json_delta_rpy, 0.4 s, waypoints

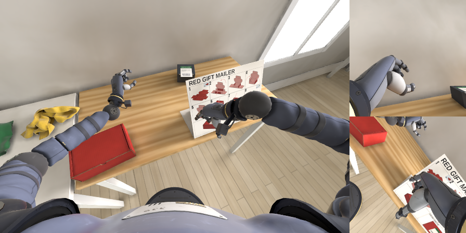R 398 -132 967, -5 -5 -100, 74 67 -7, 72, tips 16 -12 123, 15 106 124, 7 43 74, -10 40 66, -21 39 60. L 692 226 980, 85 -42 -32, -47 -32 -82, 24, tips 15 -20 124, 16 -74 126, 7 -43 75, -10 -40 66, -21 -39 60. Base. Head 0 55. Camera 122 0 1431, 57 0 -82, 0 -100 0

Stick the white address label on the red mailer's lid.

{"right": {"position": {"x": 0.0, "y": -0.1, "z": -0.1}, "grip": 0.74, "thumb": {"thumb_x": -0.1, "thumb_y": -0.1, "thumb_z": 0.2}, "index": {"index_x": 0.2, "index_y": -0.7, "index_z": 0.7}, "middle": {"middle_x": -0.9, "middle_y": 0.7, "middle_z": 0.4}, "ring": {"ring_x": -0.1, "ring_y": 0.0, "ring_z": -0.2}, "little": {"little_x": 0.3, "little_y": -0.1, "little_z": 0.1}}, "left": {"position": {"x": -0.1, "y": 0.0, "z": 0.0}, "thumb": {"thumb_x": 0.1, "thumb_y": 0.1, "thumb_z": 0.0}, "index": {"index_x": 0.0, "index_y": -0.2, "index_z": 0.0}, "middle": {"middle_x": 0.0, "middle_y": 0.0, "middle_z": 0.1}, "ring": {"ring_x": 0.0, "ring_y": 0.0, "ring_z": 0.5}, "little": {"little_x": 0.3, "little_y": 0.2, "little_z": 0.3}}, "base": {"forward": 29.5, "left": -2.7, "turn_left": -11.1}, "head": {"pan": -0.1, "tilt": 0.0}}
